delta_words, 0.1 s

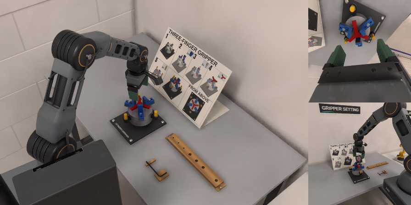R -72 946 995, 2 100 0, -39 1 -92, 85. Base. Camera 1162, -1 72 70, 100 1 0

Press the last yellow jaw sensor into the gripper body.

R left 37 up 38 away 10 tipaway 0 open 9 B500500500
